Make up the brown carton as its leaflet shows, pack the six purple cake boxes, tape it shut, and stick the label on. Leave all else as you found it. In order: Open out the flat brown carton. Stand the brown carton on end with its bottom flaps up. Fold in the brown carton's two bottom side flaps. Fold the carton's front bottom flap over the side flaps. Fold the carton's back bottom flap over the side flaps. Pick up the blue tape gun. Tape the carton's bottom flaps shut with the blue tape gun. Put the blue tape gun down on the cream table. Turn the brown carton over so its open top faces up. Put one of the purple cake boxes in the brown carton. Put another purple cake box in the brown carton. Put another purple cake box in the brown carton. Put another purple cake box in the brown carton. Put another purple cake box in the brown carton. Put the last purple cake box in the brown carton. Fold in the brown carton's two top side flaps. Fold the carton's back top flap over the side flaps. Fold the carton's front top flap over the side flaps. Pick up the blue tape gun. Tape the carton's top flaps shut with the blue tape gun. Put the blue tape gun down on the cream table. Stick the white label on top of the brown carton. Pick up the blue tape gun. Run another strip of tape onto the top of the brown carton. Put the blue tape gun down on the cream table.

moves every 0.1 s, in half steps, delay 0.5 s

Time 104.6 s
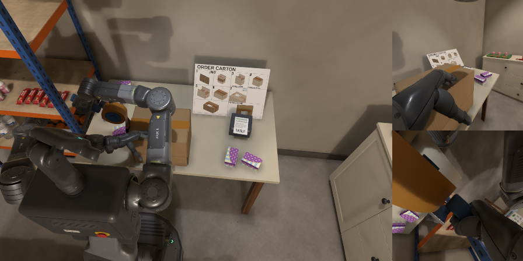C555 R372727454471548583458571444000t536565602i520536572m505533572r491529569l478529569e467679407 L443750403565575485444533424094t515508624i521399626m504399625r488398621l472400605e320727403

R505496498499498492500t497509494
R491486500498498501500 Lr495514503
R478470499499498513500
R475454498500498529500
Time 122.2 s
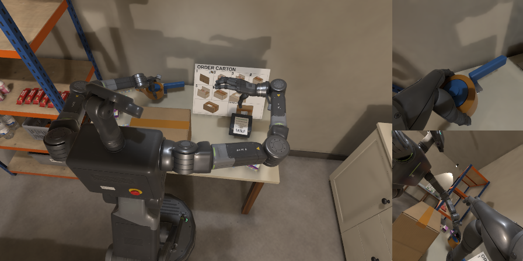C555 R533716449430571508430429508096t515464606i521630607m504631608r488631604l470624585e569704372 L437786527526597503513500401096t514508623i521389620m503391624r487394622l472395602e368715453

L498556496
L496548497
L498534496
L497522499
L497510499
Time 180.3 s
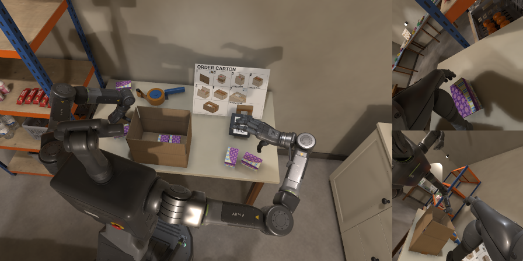C555 R548717393434571526434429526096t515464606i521630607m504631608r488631605l470624585e561713312 L391797465513599489595491530096t515520618i521386620m504386621r487385617l472388597e356707440

L498498500t500495503i500506503m500505503r501505503l500510507
Lt500490506i500511506m500511505r501510505
Lt500489505i500512505m500512504r500511504
Li500505501m500505501l500502501
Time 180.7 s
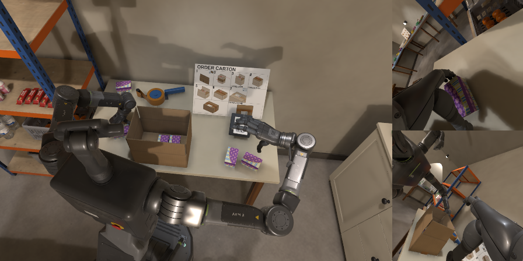C555 R548717393434571526434429526096t515464606i521630607m504631608r488631605l470624585e561713312 L391801465513599490595491530096t515520618i521386620m504386621r487385617l472388597e357708440

Lt500493502i500502501m500499500r500504501l500501501
Lt500483503i500506502m500501500
Lt500474503i499514504m500505501
Li499517504
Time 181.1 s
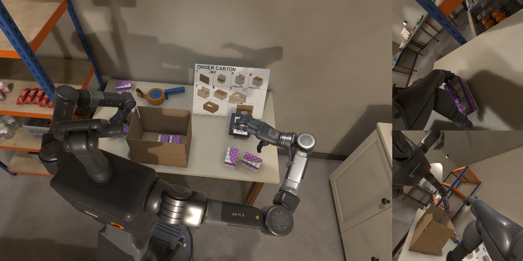C555 R548717393434571526434429526096t515464606i521630607m504631608r488631605l470624585e561713312 L391801465513599490595491530096t515514622i521393624m504393624r488392620l472397603e357708440

Lt501471503i499523504m500510500r500505501l500502501
Lt501472503r500506501l500504502
Lt501474503i500517503m500508500r500505501
Lt501477504i500513503m500505501
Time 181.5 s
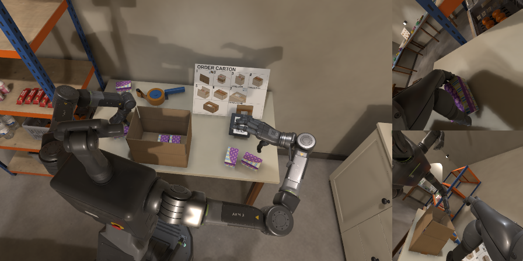C555 R548717393434571526434429526096t515464606i521630607m504631608r488631605l470624585e561713312 L391801465513599490595491530096t515507624i521395624m504397625r488397622l472399604e357708440

Lt501480504i500510503m500504501r500502500
L498490500t501483503i500509502m500503500
L498474500t501478504i499514503
L500448500t500472504i499518503m500505500r500503501
L498420498t500473504i499515503
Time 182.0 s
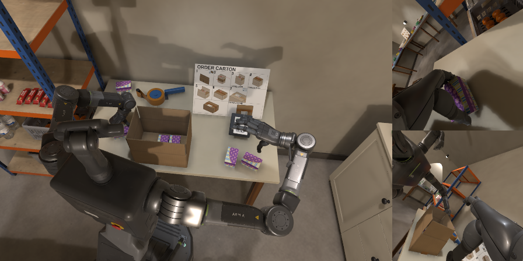C555 R548717393434571526434429526096t515464606i521630607m504631608r488631605l470624585e561713312 L391801465513599490595491530093t515508624i521399625m504400625r487399622l472402606e356708440

L498398500500508496500t500475504i500514503e472440495
L496388500499522492500t500476504i500512503
L496382500499534490500t500477504r500502500
L496384500497538488500m500504501
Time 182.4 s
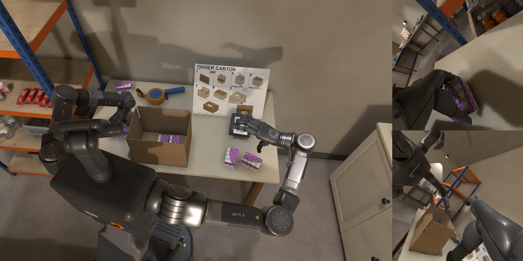C555 R548717393434571526434429526096t515464606i521630607m504631608r488631605l470624585e561713312 L391797465513599490595491530095t515509624i521398625m504400625r487399622l472403606e355705439

L498384500497540488500i499515503
L500384500499540488500
L504382496499542488500t500473504i499516503m500506500r500503501
L513382493499548488500i500515503e482442478
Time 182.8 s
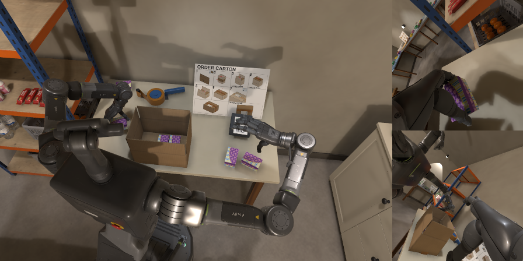C555 R548717393434571526434429526096t515464606i521630607m504631608r488631605l470624585e561712312 L391776465515598488597487520096t515509624i521397625m504400625r487399622l472403606e347693437

L528394487499556488500e490438479
L549410477501566488500e503448486
L572436467503572490500
L589468459505576492500t500476503i500514503
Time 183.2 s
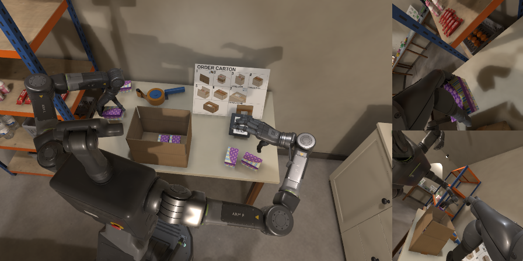C555 R548717393434571526434429526096t515464606i521630607m504631608r488631605l470624585e561712312 L391755465520597483598479496096t515509624i521398625m504399626r487398622l472403606e341685434

L599490454506576497500
L606498453510576501500
L606500451514576505500t500479504i499512503m500504501r500502500e576478522
L602500450513574507500t500481503e581478518
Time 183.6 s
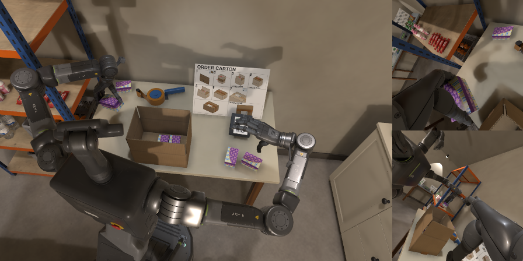C555 R547717393434571526434429526096t515464606i521630607m504631608r488631605l470624585e561712312 L399731461519595474582471451094t515508624i521398625m504400626r487398622l472403606e340672430

L589514453515570508500t500481503i499511502e577488516
L566540465513560509500t500475504i500516503m500505500r500503500e563502515
L539544478509542507500t500472504i500517503m500506500
L515526490504522502500t500474504i500514503r500504501
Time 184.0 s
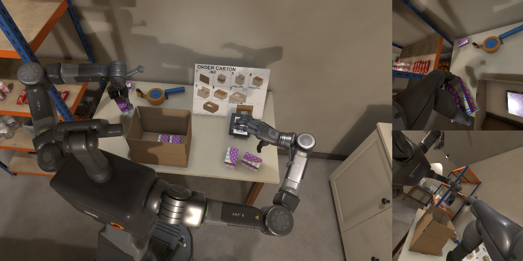C555 R548717393434571526434429526096t515464606i521630607m504631608r488631605l470624585e561712312 L420729451504596473543474414094t515508624i521398625m504400625r487399622l472403606e353669434

Lt500475504i500513503
L494498499t500476504m500505501
hold
hold
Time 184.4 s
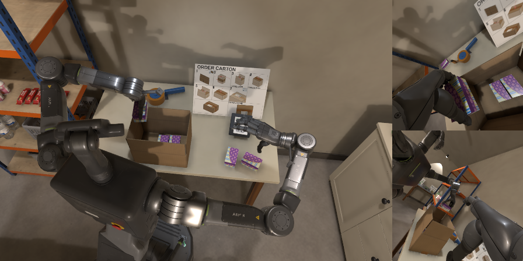C555 R548717393434571526434429526096t515464606i521630607m504631608r488631605l470624585e561712312 L437734443486598485499485401094t515509624i521399625m504400626r487399622l472403606e366668437

L498530500t500473504i499515503m500506500r500503500
L498562502t500471504i499516503
L498586500
L498596500
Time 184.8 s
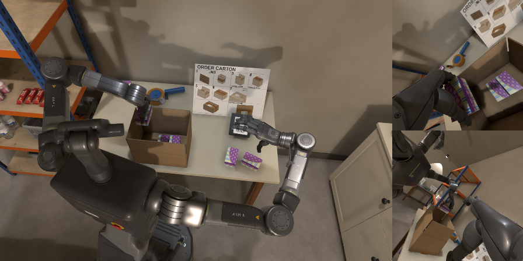C555 R547717393434571526434429526096t515464606i521630607m504631608r488631605l470624585e561712312 L438736443485598487494486401095t515509624i521398625m504400626r487399622l472403606e366668437

L496598500t500473503i500515503r500505501
L496598500
L498600498t500475503i500514503
L498600498
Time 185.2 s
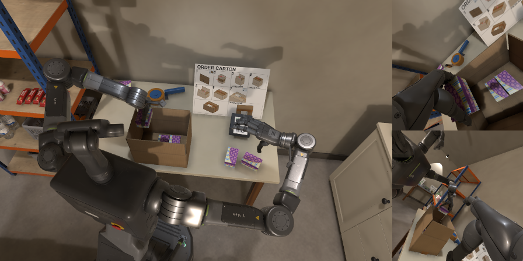C555 R548717393434571526434429526096t515464606i521630607m504631608r488631605l470624585e561712312 L438742443485598487494486401095t515509624i521398625m504400626r487399622l472403606e367672439

L498598498t500478503i500512502m500504500r500503501e528554505
L496596500t500480503i499511502
L496584500t500481503
L496570500t500483503i500509502m500504500r500503500
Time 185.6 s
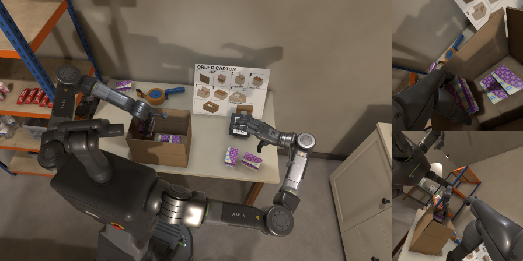C555 R548717393434571526434429526096t515464606i521630607m504631608r488631605l470624585e561712312 L438763443485598486494485401094t515508624i521399625m504400626r487399622l472403606e371683442

L498552498t499484503i500508502m500503500r500502500
L498534498t499485503
L498516500t499485503r500503501
hold
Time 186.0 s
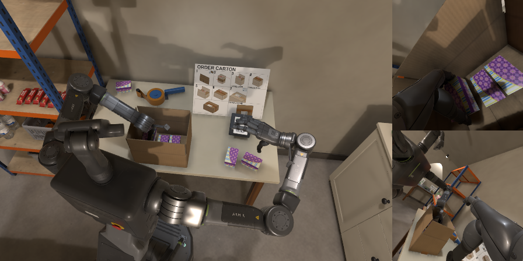C555 R548717393434571526434429526096t515464606i521630607m504631608r488631605l470624585e561713312 L438788443485598486494485401093t515508624i521399625m504400626r487399622l472403606e377699443

Lt500483503i500510502
Lt500482504m500504501
L498498498t500487503i500507502m500503501r500502500
Lt500496501i500502501m500501500r500501500
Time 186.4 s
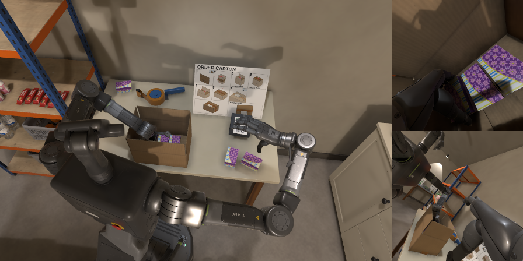C555 R548717393434571526434429526096t515464606i521630607m504631608r488631605l470624585e561713312 L438798443485598487494486401095t515509624i521398625m504400625r487399622l472403606e379704443

Lt499500500i500499500m500499500r500499500
Lt500501500i500499500l500499499
Li500499500m500498500r500498500l500498499
Lt500501500i500498500m500497500r500497500l500497499
Lt500504498i500496498m500493498r500494499l500494496
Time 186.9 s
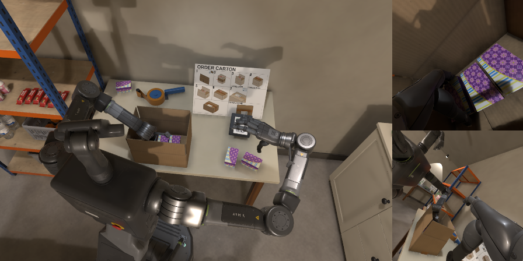C555 R548717393434571526434429526096t515464606i521630607m504631608r488631605l470624585e561713312 L438798443485598487494486401096t515510624i521398625m504399626r487399622l472403606e379704443

Lt501508496i500492496m500493497r500493498l500492495
Lt501506497i500490495l499492495
Lt501502499i500493496m500497499l499492495
Lt500499501i500497498
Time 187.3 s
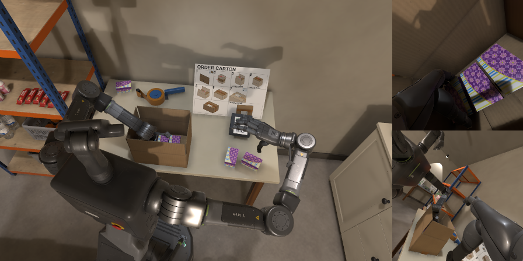C555 R548717393434571526434429526096t515464606i521630607m504631608r488631605l470624585e561713312 L438798443485598487494486401096t514512623i521395625m504398626r487397622l472402605e379704443

Li500499499l500497498
Ll500500499
Lt500499500l500501500
Ll500501500
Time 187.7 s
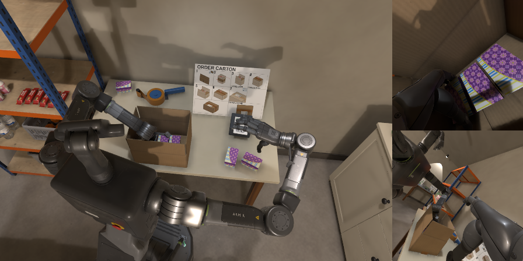C555 R548717393434571526434429526096t515464606i521630607m504631608r488631605l470624585e561713312 L438798443485598487494486401096t515519620i521390623m504391623r487390620l472395602e379704443

hold
L498494500
L498472500
L498446500
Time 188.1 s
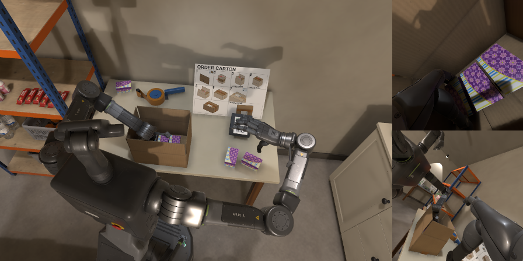C555 R548717393434571526434429526096t515464606i521630607m504631608r488631605l470624585e561713312 L438798443485598487494486401096t515517621i521393624m504389623r487390620l472391599e379704443

L498426500
L498412500
L498394500
L498382498
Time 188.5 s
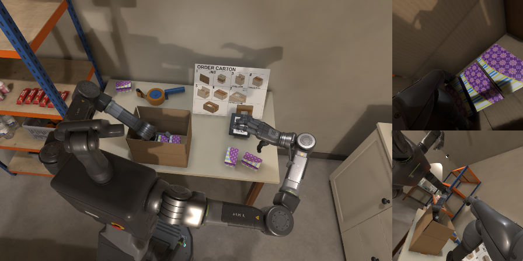C555 R548717393434571526434429526096t515464606i521630607m504631608r488631605l470624585e561713312 L438796443485598487494486401096t515516621i521393624m504389623r487390620l472392599e378703443

L498374498
L498372500500500500500
L496376500
L496374500500498500500e482428480
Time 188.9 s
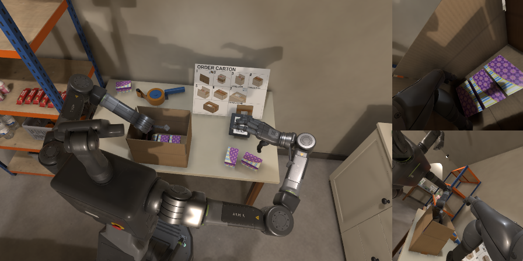C555 R548717393434571526434429526096t515464606i521630607m504631608r488631605l470624585e561713312 L438778443485598487494486401096t515516621i521393624m504389623r487390620l472392599e374692443

L496374500498482496500e486432478
L494374501497462492500e490438477
L484380502495448489500e488448477
L471386507495438487500e482454476
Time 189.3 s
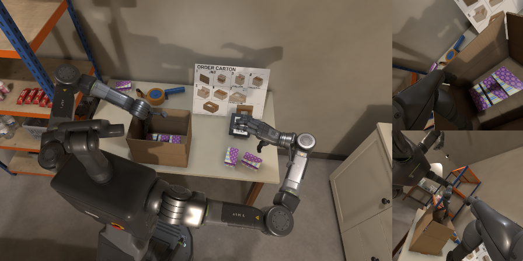C555 R548717393434571526434429526096t515464606i521630607m504631608r488631605l470624585e561713312 L438755443486598487494486401096t515516621i521393624m504389623r487390620l472392599e370681441

L448416513497428488500e467450468
L426454518499422490500e455454465
L409478523501418490500e447462464
L403492524503418492500e445482472
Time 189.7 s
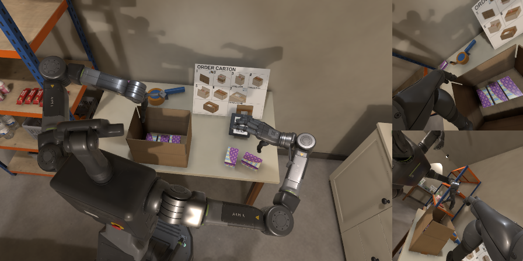C555 R548717393434571526434429526096t515464606i521630607m504631608r488631605l470624585e561712312 L437726443494598483516485403096t515516621i521393624m504389623r487390620l472392599e365664435

L401498524508416497500e448496478
L405502522512416501500e456504483
L407500520514418503500e461506484
L407500520516420504500e463508486
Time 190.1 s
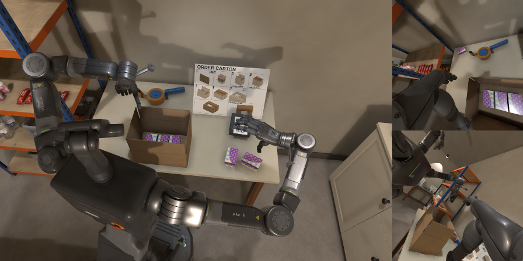C555 R548717393434571526434429526096t515464606i521630607m504631608r488631605l470624585e561712312 L424714447512598485564480426096t515516621i521393624m504389623r487390620l472392599e356655428

L407500520519420508500e467506487
L411502521521422512500e477504490
L418510520521424514500
L430516517519430514500
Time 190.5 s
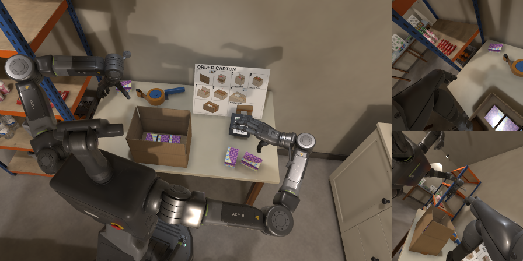C555 R548717393434571526434429526096t515464606i521630607m504631608r488631605l470624585e561712312 L405714452518598502595483474096t515516621i521393624m504389623r487390620l472392599e346655424

L457514512513456509500
hold
hold
hold
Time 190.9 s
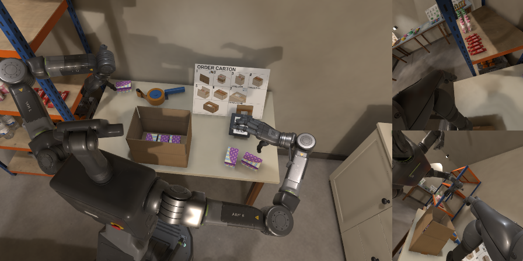C555 R548717393434571526434429526096t515464606i521630607m504631608r488631605l470624585e561712312 L386714457504597523595489528096t515516621i521393624m504389623r487390620l472392599e340657422

hold
hold
L498500500
hold
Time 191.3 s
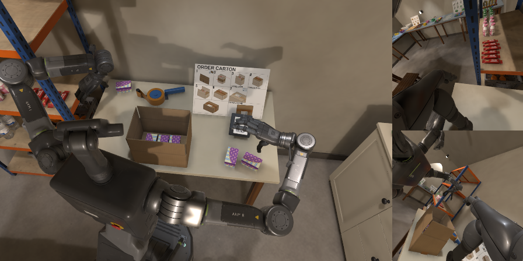C555 R548717393434571526434429526096t515464606i521630607m504631608r488631605l470624585e561712312 L380716459495596529589491545096t515516621i521393624m504389623r487390620l472392599e339658422

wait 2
B503500496
B514498483
L500500502 B528496466
B540493452
B547492444
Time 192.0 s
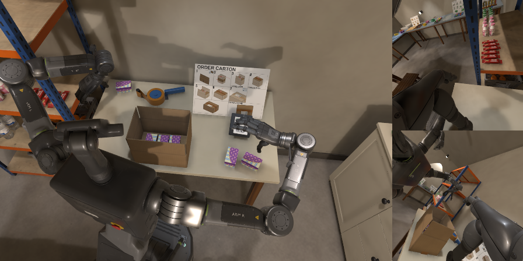C555 R548717393434571526434429526096t515464606i521630607m504631608r488631605l470624585e561712312 L380716459495596529589491545096t515516621i521393624m504389623r487390620l472392599e339658422

B548492442
B544493447
B534494459
B521496474
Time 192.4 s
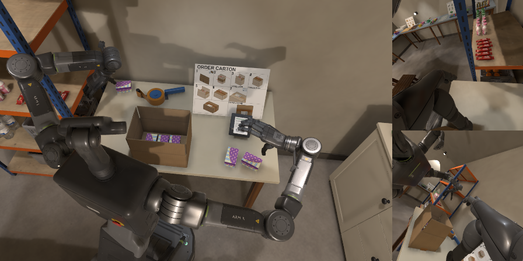C555 R556716390437571532436429531096t515464606i521630607m504631608r488631605l470624585e564713310 L396716471498596530593490537096t515516621i521393624m504389623r487390620l472392599e353658439

hold
hold
hold
hold
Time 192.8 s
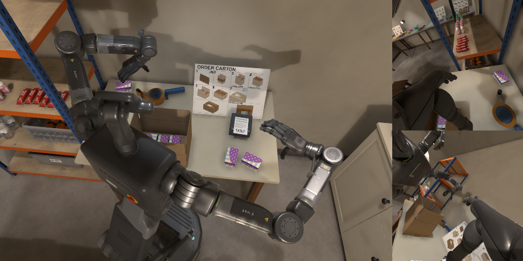C555 R576717388442571541443429541096t515464606i521630607m504631608r488631605l470624585e568712304 L430717493502596529597492522096t515516621i521393624m504389623r487390620l472392599e379658466

hold
hold
hold
hold
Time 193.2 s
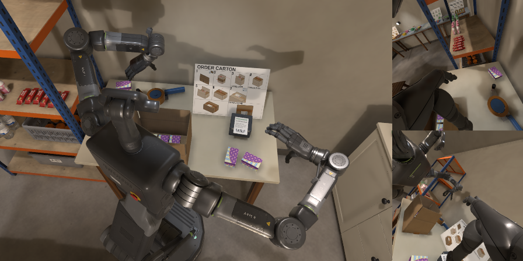C555 R576716385443571542443429542096t515464606i521630607m504631608r488631605l470624585e568712302 L431716492503596529597491520096t515516621i521393624m504389623r487390620l472392599e382658468

hold
hold
L469530533
L444560566
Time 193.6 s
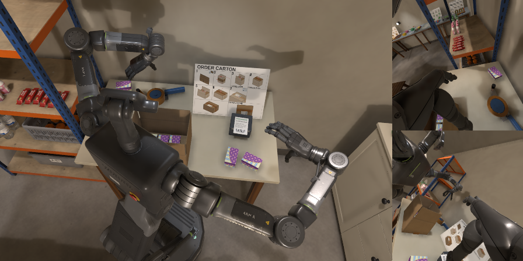C555 R576717386443571542443429542096t515464606i521630607m504631608r488631605l470624585e569713304 L432717493503596529597491520096t515516621i521393624m504389623r487390620l472392599e383658468

L428576580
L426574581
L427572578e470538503
L429572578e472546504
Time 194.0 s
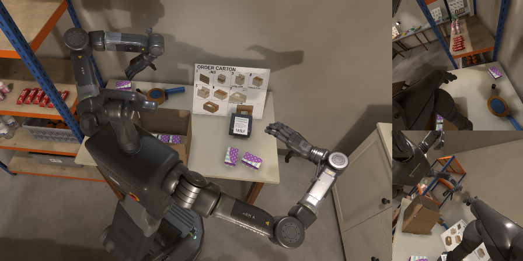C555 R576717385443571542443429542096t515464606i521630607m504631608r488631605l470624585e569712304 L430718495503596529597491520096t515516621i521393624m504389623r487390620l472392599e381660468

L431572578e473558506
L431572578e479562507
L430574580e485560506
L429572578e493552507
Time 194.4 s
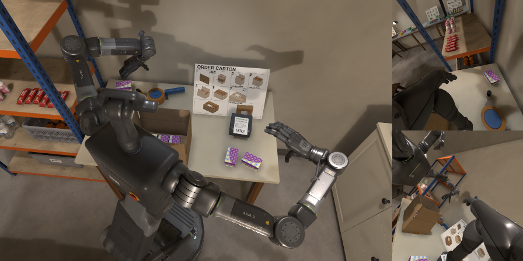C555 R576717386443571542443429542096t515464606i521630607m504631608r488631605l470624585e569712304 L417732510503596528597491521096t515516621i521393624m504389623r487390620l472392599e374668470

L431572578502500500500e501548508
L433572575e514546514
Re500500500 L435572573e521550515
L440572570e531550515
